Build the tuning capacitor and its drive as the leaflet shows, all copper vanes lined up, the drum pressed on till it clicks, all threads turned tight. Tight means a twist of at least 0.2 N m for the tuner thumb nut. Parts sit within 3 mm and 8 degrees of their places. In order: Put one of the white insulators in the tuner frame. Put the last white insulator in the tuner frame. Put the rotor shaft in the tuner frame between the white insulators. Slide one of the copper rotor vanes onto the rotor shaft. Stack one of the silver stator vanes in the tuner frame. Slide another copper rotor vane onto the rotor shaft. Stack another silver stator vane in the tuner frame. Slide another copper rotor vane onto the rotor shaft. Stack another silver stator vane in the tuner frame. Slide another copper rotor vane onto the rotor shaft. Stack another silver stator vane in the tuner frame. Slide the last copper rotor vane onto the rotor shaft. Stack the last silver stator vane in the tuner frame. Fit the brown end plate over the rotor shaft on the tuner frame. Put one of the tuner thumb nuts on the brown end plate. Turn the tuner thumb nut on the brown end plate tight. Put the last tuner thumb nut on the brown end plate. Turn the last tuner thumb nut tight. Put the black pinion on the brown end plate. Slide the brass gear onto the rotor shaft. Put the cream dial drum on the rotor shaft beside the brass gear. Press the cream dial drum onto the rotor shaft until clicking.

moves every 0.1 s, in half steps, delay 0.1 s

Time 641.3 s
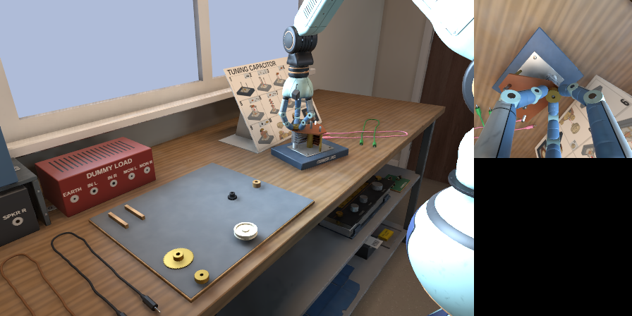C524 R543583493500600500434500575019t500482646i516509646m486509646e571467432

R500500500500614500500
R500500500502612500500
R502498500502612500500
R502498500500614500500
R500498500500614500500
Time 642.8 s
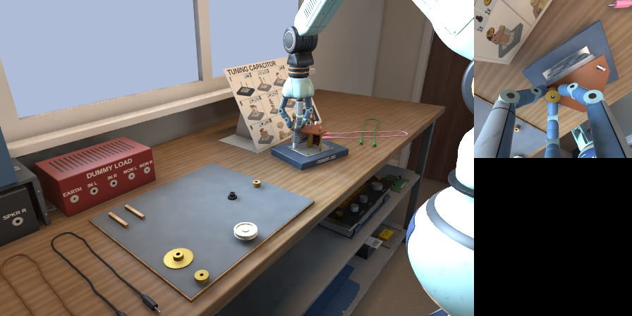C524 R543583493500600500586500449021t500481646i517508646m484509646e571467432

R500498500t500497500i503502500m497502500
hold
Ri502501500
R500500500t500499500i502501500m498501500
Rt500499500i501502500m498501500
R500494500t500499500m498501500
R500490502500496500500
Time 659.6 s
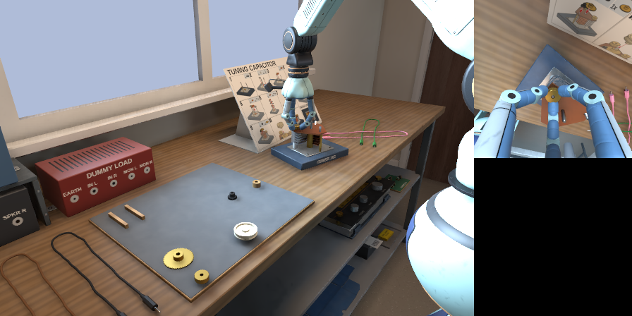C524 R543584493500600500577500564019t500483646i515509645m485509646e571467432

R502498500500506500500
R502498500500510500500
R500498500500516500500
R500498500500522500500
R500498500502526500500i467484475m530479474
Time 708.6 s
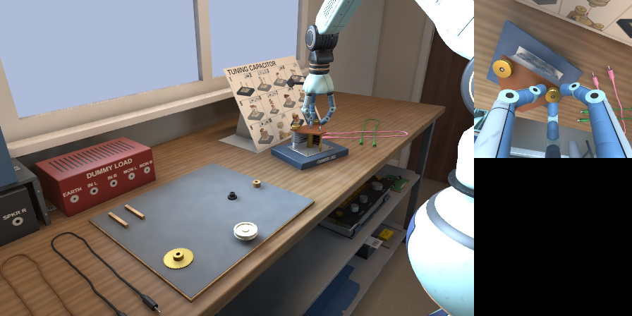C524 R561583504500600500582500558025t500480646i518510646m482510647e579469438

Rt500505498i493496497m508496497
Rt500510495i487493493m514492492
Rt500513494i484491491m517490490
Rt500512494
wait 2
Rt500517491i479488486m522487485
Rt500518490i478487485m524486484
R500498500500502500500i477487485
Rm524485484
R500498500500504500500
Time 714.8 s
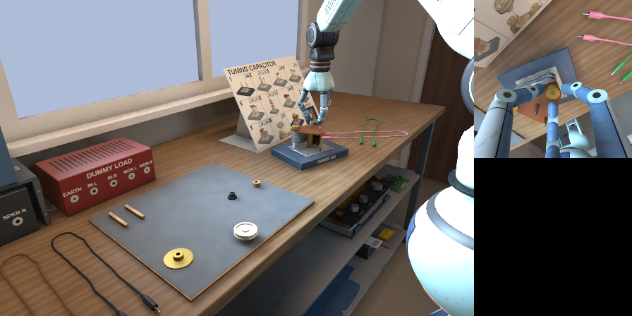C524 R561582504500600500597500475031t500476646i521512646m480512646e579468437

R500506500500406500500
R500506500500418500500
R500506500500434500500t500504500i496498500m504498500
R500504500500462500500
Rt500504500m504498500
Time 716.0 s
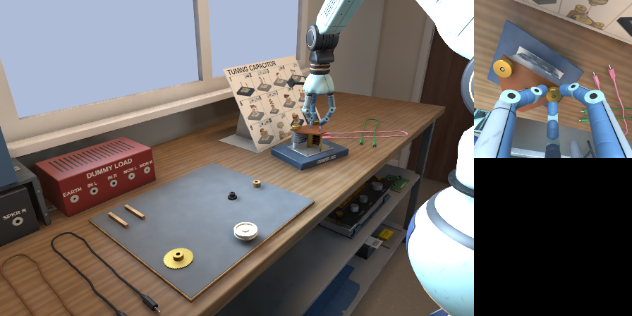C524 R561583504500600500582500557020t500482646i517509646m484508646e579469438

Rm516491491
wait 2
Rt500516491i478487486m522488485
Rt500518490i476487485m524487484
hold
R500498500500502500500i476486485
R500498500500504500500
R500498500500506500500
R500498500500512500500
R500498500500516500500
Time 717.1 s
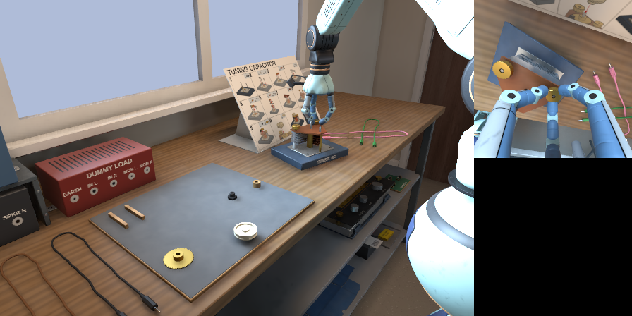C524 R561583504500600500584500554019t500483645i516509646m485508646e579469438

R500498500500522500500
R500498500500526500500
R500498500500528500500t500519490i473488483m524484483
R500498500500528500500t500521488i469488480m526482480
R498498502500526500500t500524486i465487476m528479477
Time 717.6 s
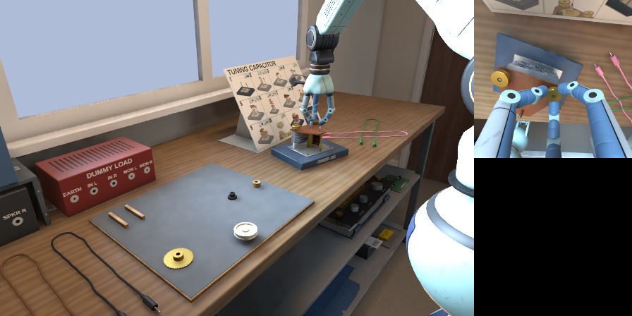C524 R561583504500600500594500535019t500483645i518506646m487510645e579469438

R498498502500528500500t500525484i463487474m528478475
R500498502500528500500t500525485i463488474m528477475
R500498502500526500500
R500498502500522500500
R500498502500514500500i462489474m527476475
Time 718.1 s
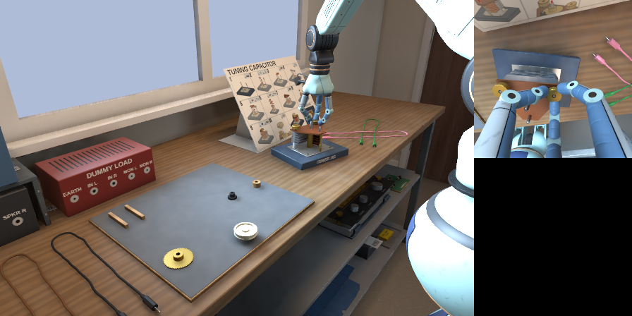C524 R561583504500600500599500511019t500483645i519506646m488511645e579469438

R500498502500510500500
R500498502500510500500
R500498502500510500500i462490474m527475475
R500498502500510500500
R500498502500510500500
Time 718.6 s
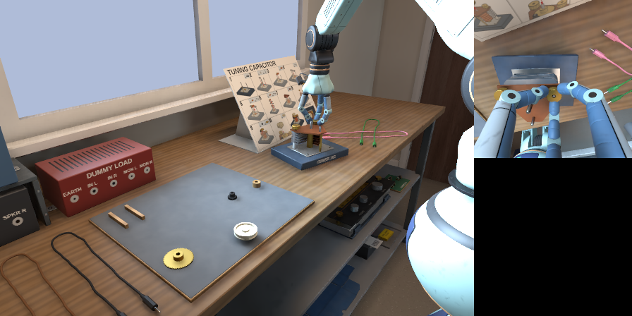C524 R560583504500600500600500501019t500484645i518506646m487510645e579469438

R500498500500510500500
R500498500500510500500i462490473m527475474
R500498500500510500500
R500498500500510500500
R500498500500512500500i461491473m527474474
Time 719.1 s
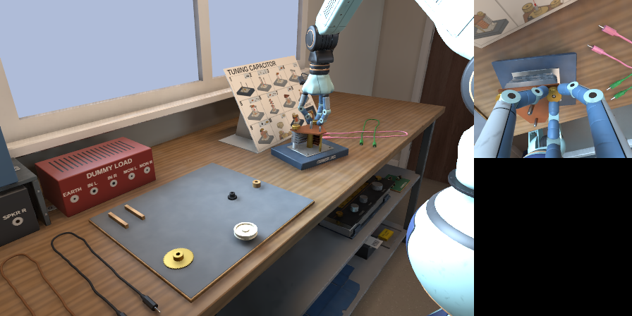C524 R560583504500600500600500492019t500483645i518507646m487509645e579469438

R500498500500512500500
R500498500500510500500
R500498500500510500500
R500498500500512500500
R500498500500512500500
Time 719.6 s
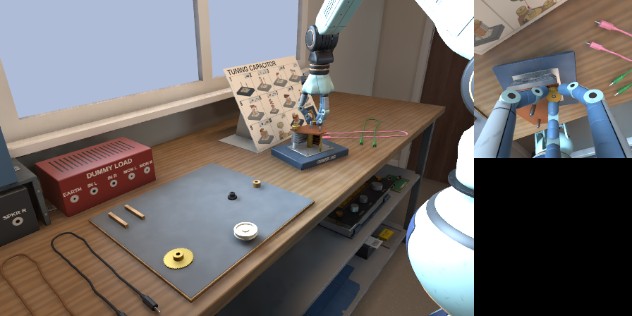C524 R560583504500600500599500484019t500483645i517507646m486509645e579469438

R500498500500510500500t501524485i461492473
R500498500500510500500
R500498500500510500500
R500498500500512500500
R500498500500512500500
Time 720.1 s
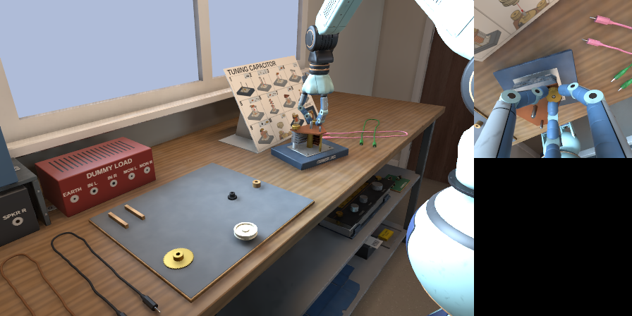C524 R560583504500600500597500475019t500484645i517508646m485508645e579469438

R502498500500510500500
R500500500500500500500
hold
hold
hold
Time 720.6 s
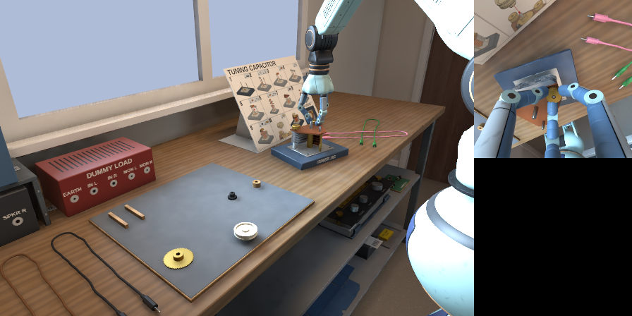C524 R560584504500600500596500472019t500484645i516509645m485508645e579470438

hold
R500500500500488500500t501521488i465488476m528479477
R500500500500476500500t500510495i484494492m513489492
R502498500500478500500t500499500i501500500m500501500
R502498500500486500500t500498500i503501500m499502500
R500500500500492500500t500497500i503501500m498502500
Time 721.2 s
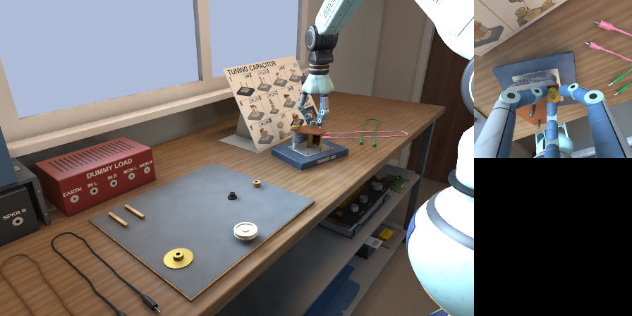C524 R560583504500600500599500485021t500482645i516509646m483508646e579469438

R500500500i502501500
hold
Rt500501500
R500498500t500499500i501501500m498502500
R500488500t500498501
R498476498
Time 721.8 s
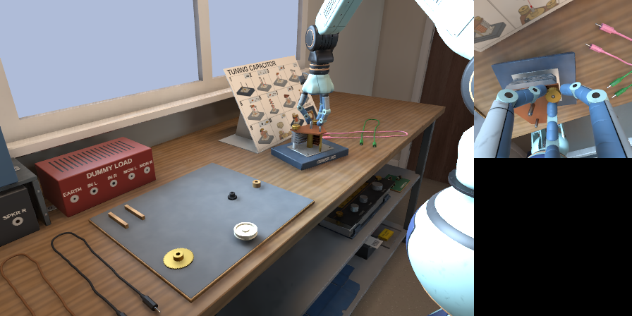C524 R561583504500600500599500489027t500480645i519511646m481510646e579469438

R494464492t500498501i501501501
R484456480
R463466459500496500500t500502499i497498499m504498499
R443480435500488500500t500502500i497498500m502499500
R426492420500478500500i497498499m503499500
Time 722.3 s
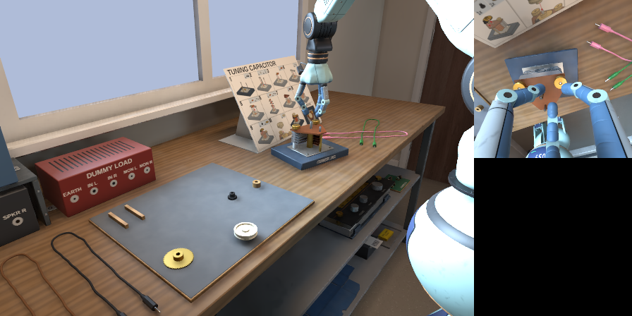C524 R556574499500600501600500490030t500477646i520512646m480511646e578463432

R418500410498470500500t500505499i494496498m506497498
R418510408498462500500t500501500i498499500m501500500
R416518406498458500500t500499501i501501501m499501501
R418524408498456502500
R420530410498456502500
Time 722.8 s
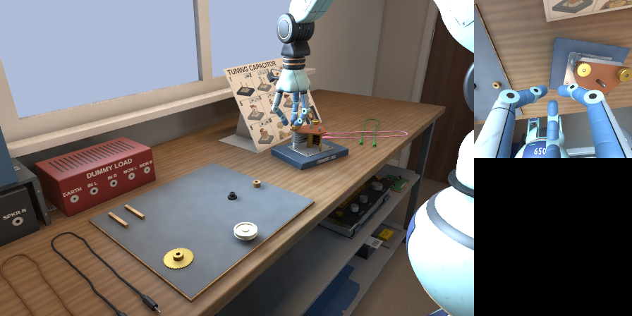C524 R535576475501600501598499520022t500481646i516509646m484509646e569457419

R422532410500458500500
R420534410500458500500
R420534410498456502500
R420534408498456502500
R420532410498464502500
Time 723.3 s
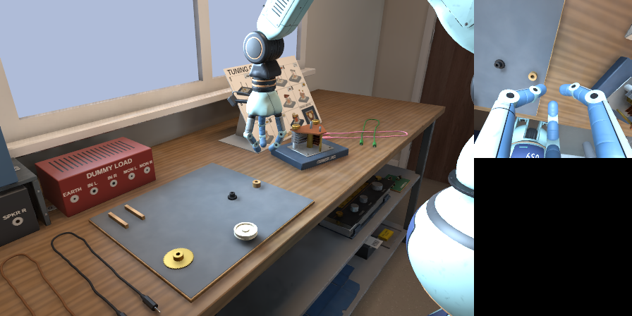C524 R513585450501600501581499559025t500479647i518510646m482510646e557459411

R424534414498472502500
R437536429500482502500
R453538445500492500500
R473532469498496500500
R488524486498498502500
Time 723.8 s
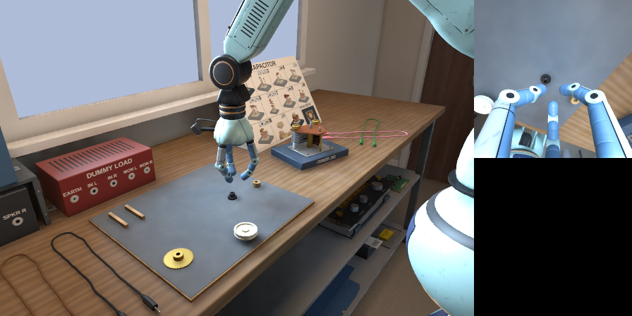C524 R495594428501600501565499576025t500479647i518510646m482510646e544466404

R496514496
hold
R500502500
hold
hold
hold
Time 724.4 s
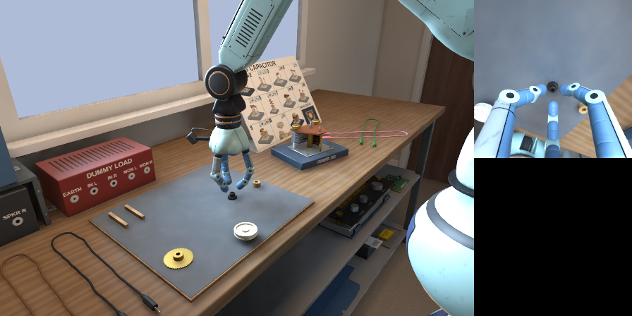C524 R493598427500600500565500576025t500479647i518510646m482510646e542468404

hold
R504506500
R506512498
R504520498
R502524498
R502520500
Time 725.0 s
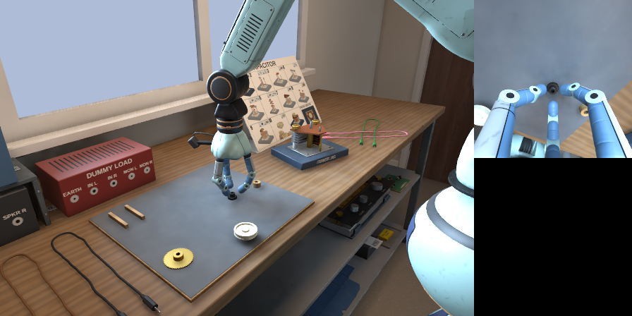C524 R494601426500600500565500576025t500479647i518510646m482510646e541469405

R502514500
R500508500
hold
hold
Rt500505500i496498500m504498500
hold
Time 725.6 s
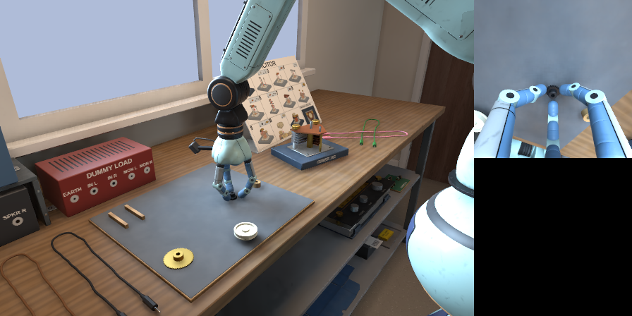C524 R494604426500600500565500576025t500479647i518510646m482510646e539471406

Rt500506500i496497500m504498500
Rt500506500i496497500m504497500
Rt500505500i496497500m504497500
Rt500506500i496498500m504497500
Rt500500499i500500499m505498500
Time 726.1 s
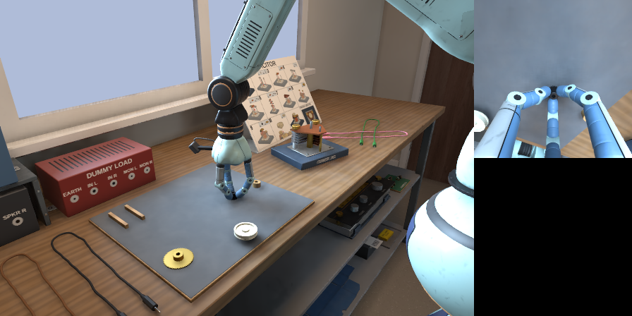C524 R494604426500600500565500576011t500487647i513507647m488507647e539471406

Rt500504498i495497498m504498498
Rt500509495i489493494m510494494
Rt500511495i486492493m511494493
hold
hold
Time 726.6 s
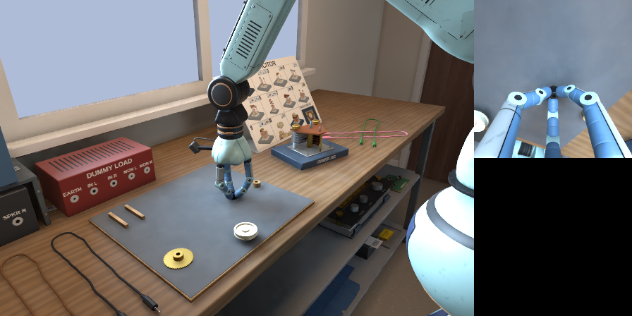C524 R494604426500600500565500576009t500489647i512507647m490506647e539471406

R500490500i488492493
R502478502
R514462514500498500500
R531452529500496500500
R553452549500488500500
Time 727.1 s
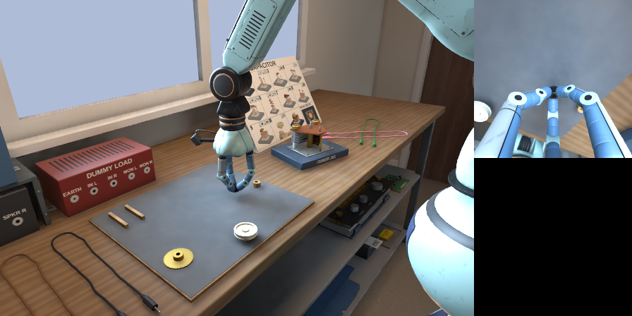C524 R496598428500600500564500577009t500489647i512507647m490506647e542468405

R573458564500480498500
R581462570500470498500t500510495i487491492m511494493
R584462574500462498500t500511494i486490491m513493492
R584462574500460498500t500513494i484490490m514492491
R586462576500460500500t500513493i483489489m515491490
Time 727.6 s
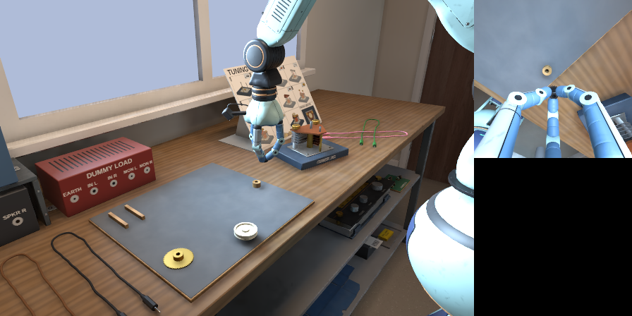C524 R517586446500600500542500591008t500489647i512507647m490506646e557459410

R588464576500458500500
R586464578500456498500
R584464576500458498500
R584466574502460498500
R586472576502464498500
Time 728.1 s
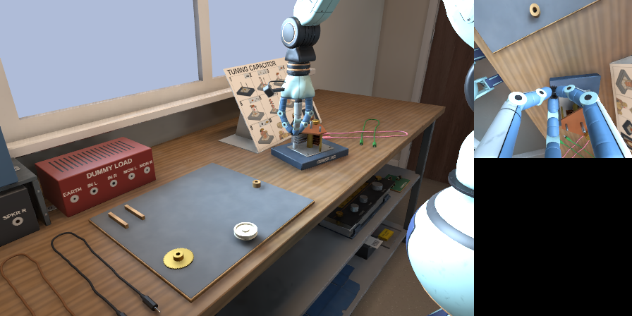C524 R540576467499600499504501600008t500489647i512507647m490506646e571454415

R584480574500470498500
R569496563500480498500
R555510551502488498500
R533518529
R514516512t500509496i488492493m510494494
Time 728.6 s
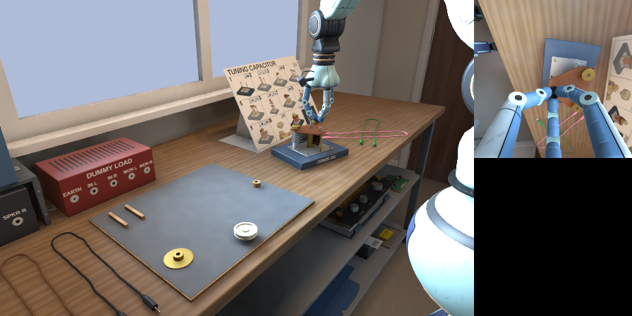C524 R559574484500600500483500599008t500489647i512507647m490506646e580455422

R504512504
hold
R500502500
hold
hold
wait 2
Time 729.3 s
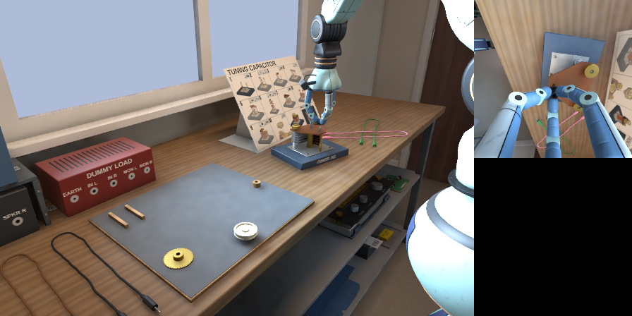C524 R560577485500600501483500599009t500489647i512507647m490506646e580456424

R500502500
R500504500
R500506500
R500506500
R500508500
R500510500
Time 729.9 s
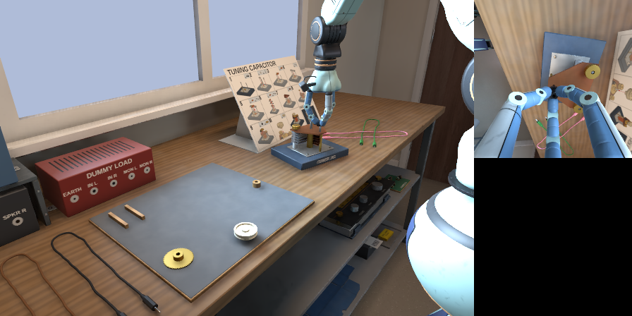C524 R560578485500600500483500599009t500489647i512507647m490506646e580457425

R500512500
R500512500
R500512500t501510494i487491492m511494493
R500510500t501509495i488492493m510494494
R500510500t501509495
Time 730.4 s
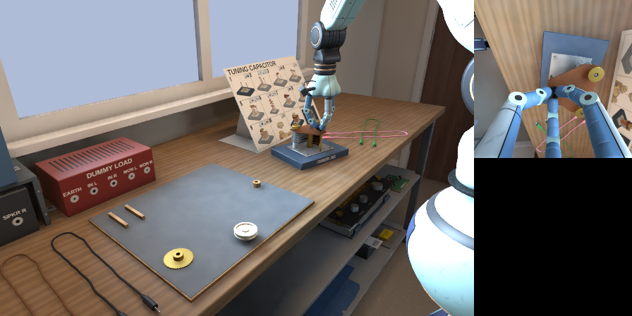C524 R560581485500600500483500599008t500489647i512507647m489506646e579458426

R500510498t501509496
R500508498
hold
Rt501510495i487490492m512493493
Rt501512494i485489491m514492492
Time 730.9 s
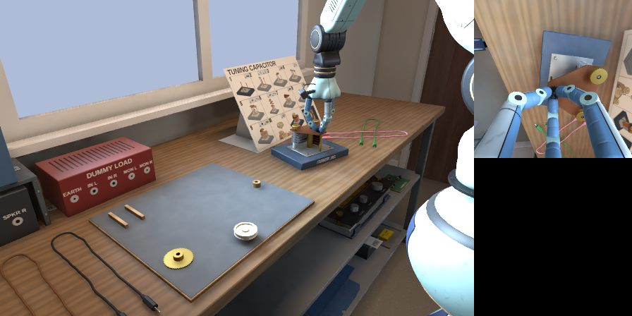C524 R560583485500600501483499599008t500489647i512507647m489506646e579459427

Rt501513493i484488489m516491490
Rt500506497i491494495m508496496
R500502500t500499500i500501500m500499500
Rt500497500i502501500m498501500
Rt500496500i504502500m496502500
Rt500493500i505503500m495503500
Ri505502500m495503500
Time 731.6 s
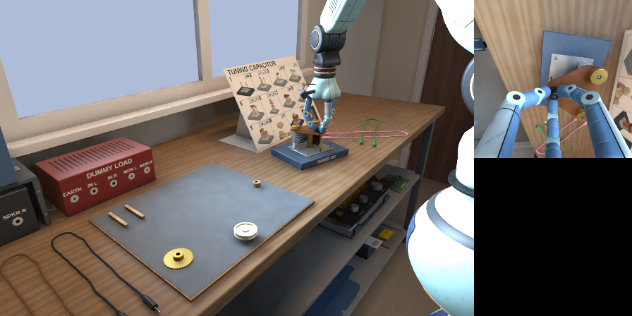C524 R560583485500600500483500599013t500486647i514508647m487507646e579459427

Rt500497500i502501500m498502500
hold
hold
hold
R500490500
R500476500
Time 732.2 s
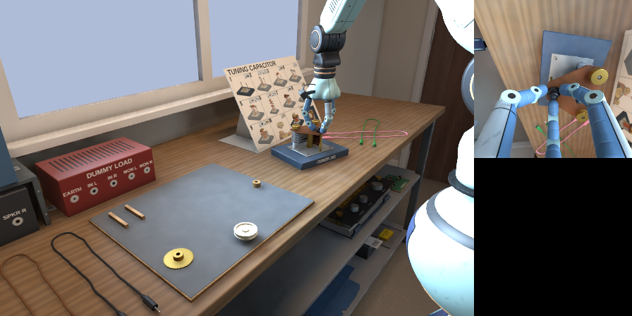C524 R560583485500600500483500599023t500481647i517510647m483510646e579459427

R500460500
R500450500
R500458500
R500472500
R500486502498500500500
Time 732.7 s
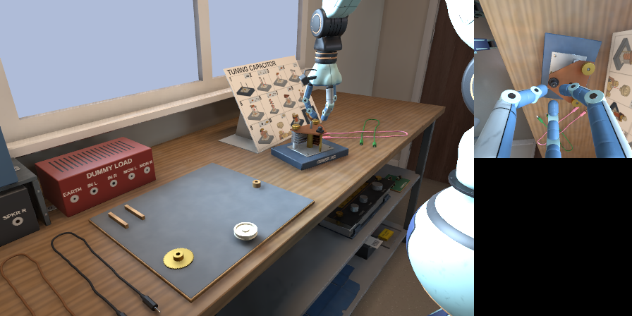C524 R560572485500600501483499599023t500481647i517510647m483510646e580455422

hold
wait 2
Rt500499500
Rt500491503i507504503m492504503
Rt500471506i525514506m475514506
Rt500452503i542524503m457524503
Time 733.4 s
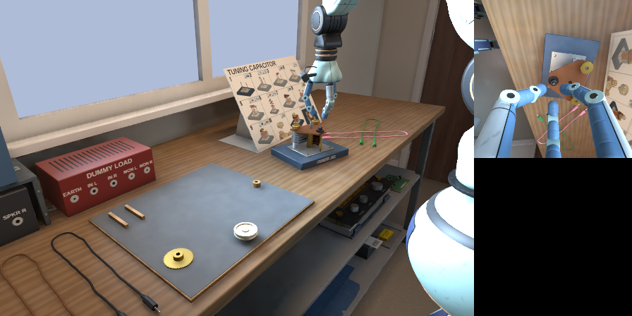C524 R560571485500600500483500599032t500476649i521512648m480512648e581455422

Rt500452498i545526497m455526497
Rt500465494i532519494m467519494
Rt500482495m483510495
hold
hold
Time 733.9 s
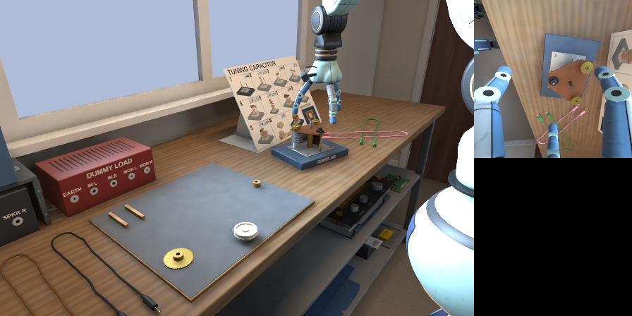C524 R560571485500600500483500599142t500419647i569540647m430540647e581455422

R494502490t500503500i498499499m502499499
R484502478t500515500i490494500m510494500
R467506459500498500500t500514500
R451510441i490494500m510495500
R436514421500496500500t500505499i491495499m509495499
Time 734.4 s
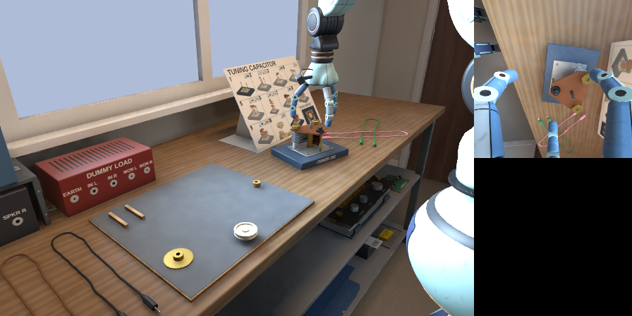C524 R555572479500600500482500598123t500432647i561535647m439535647e579453420

R426516410500492500500t500504500i491495500m509495500
R422520404500488500500t500505500i490494500m510494500
R422520404500486502500t500506500i490494500m510494500
R422522404498484502500t500507500i490494500m510494500
R422522404498482502500t500508500i490494500m510494500
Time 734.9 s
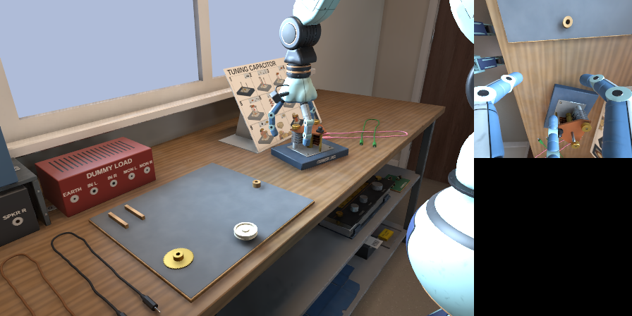C524 R535577453501600501473499596096t500440647i547527647m453527647e571451410

R422524404498482500500t500508500i490494496m510494496
R420524402498482500500t500508500i490494492m510494492
R420524402498484502500t500508500i488493487m511494488
R422524402498484502500t500511496i490494489m510494489
R422524402498482502500t500512492i491495493m510494493
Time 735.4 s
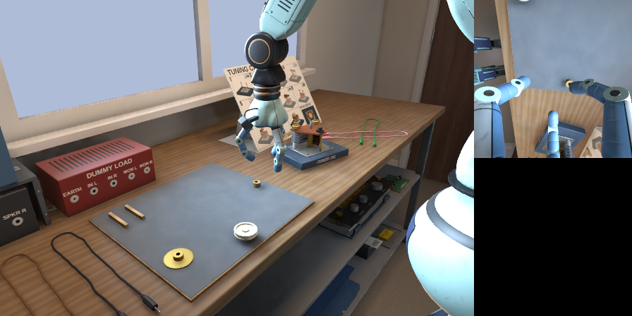C524 R513584427501600501458500591062t500452647i529517637m470518637e560453401

R420524402498482502500t500512490i493496498m508495498
R418524402498482502500t500512490
R418524400498482500500t500510493m503498500
R420524402498484500500t500508496
R420524404498486502500t500506499
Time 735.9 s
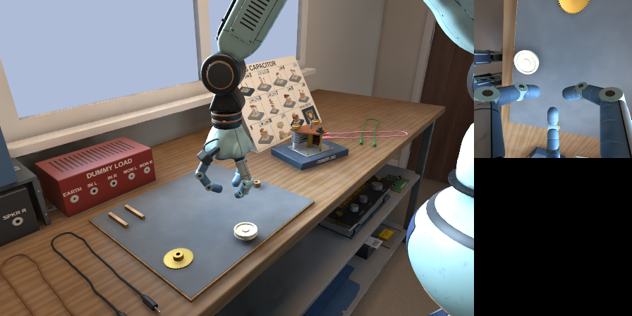C524 R491590399501600501443500582035t500471633i521512633m479512633e545459391

R420526404500488502500t500498502i499499499m502499499
R426526410500492502500t500496502i495497497m505497497
R434530419498494502500t500503499i499500500m500500499
R449532437m499501501
R469530465
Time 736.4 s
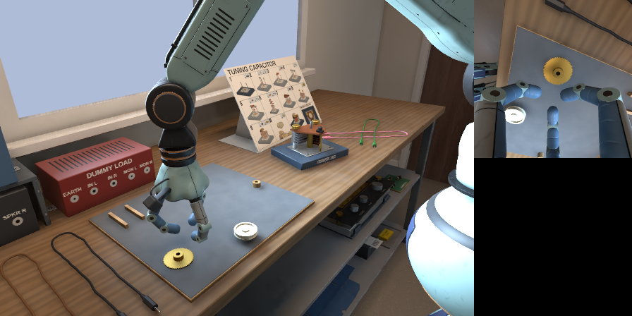C524 R472597375501600501436500577030t500474633i519511631m482510631e531471379

R488524486m499501501
R496514496i501500500
hold
R500502500
hold
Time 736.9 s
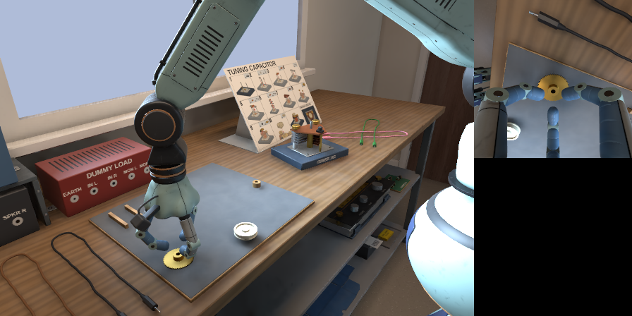C524 R469602372500600500436500577030t500477632i520512632m480512633e527476376

hold
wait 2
R500506500
R500512500
R500520498
R500524498
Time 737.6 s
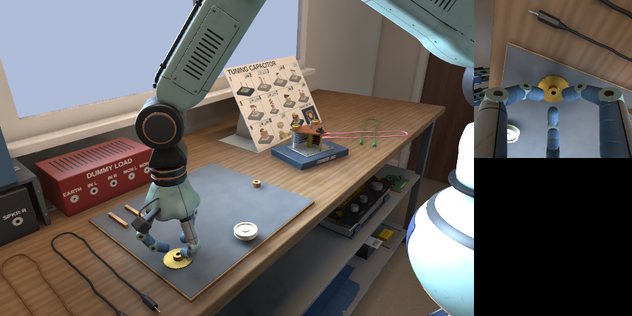C524 R469603372500600500436500577030t500477632i520512632m480512633e526477376

R500520500
R500512500
R500504500
R500502500
hold
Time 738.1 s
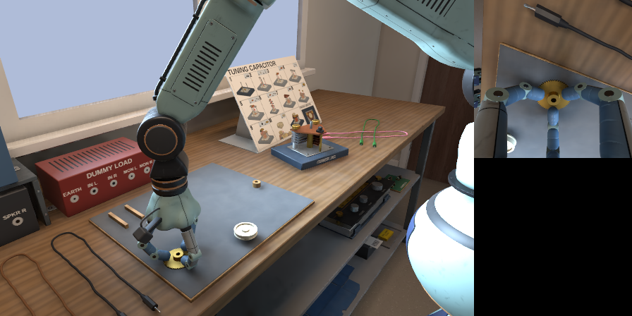C524 R469607371500600500436500577030t500477632i520512632m480512633e525480376

hold
hold
R500502500
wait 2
Rt500505500i496498500m504498500
hold
Rm504498500
Rt500503500i496498500m504498500
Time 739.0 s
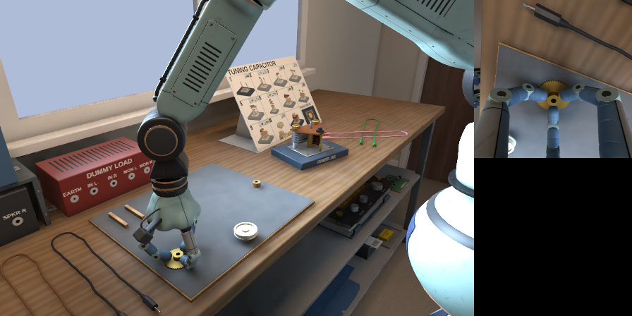C524 R469608371500600500436500577023t500481632i517510632m483510632e525480376

Rt500503500i496498500m504498500
Rt500503500m504498500
Rt500499500i501500500m504497500
Rt500499500i499499500m500499500
Rt500504497i494496496m505497496
Rt500509495i488493492m510494492
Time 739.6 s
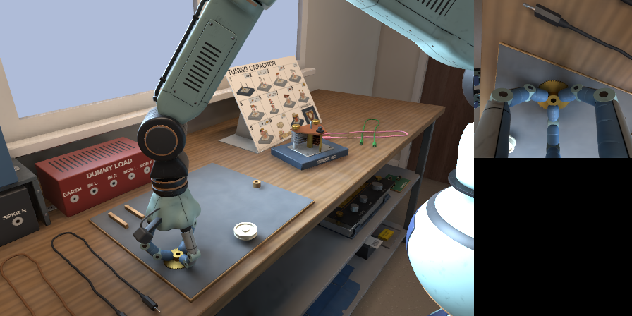C524 R469608372500600500436500577017t500482633i516509633m487508633e525480376

Rt500509495i488493492m511494492
hold
hold
R500490500
R502476504
R512464520500498500500
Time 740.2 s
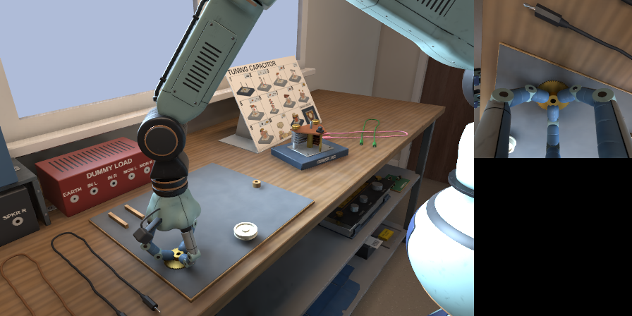C524 R469607371500600500436500577014t500484632i514508632m488507631e525479376

R527456539
R545460565500496500500t500509494i487493491m512494491
R560468585500494498500m512493491
R568474597500490498500
R570476599500486500500
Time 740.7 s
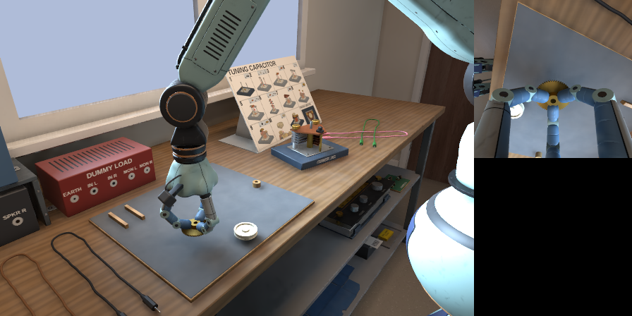C524 R479597385500600500434500575014t500484632i514508632m488507631e534469383

R570478601500482500500
R570478601502480498500
R570478599502480498500
R570476601502480498500
R570476601500478498500
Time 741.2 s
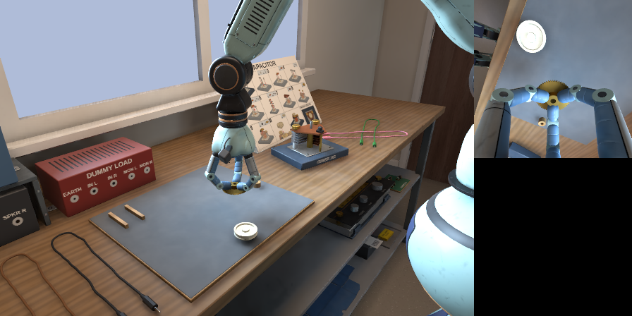C524 R498591412500600500422500563014t500484632i514508632m488507631e547460397

R570478599500478498500
R570478601502478498500
R570478601502478500500
R570478603502478500500
R570478603502480498500
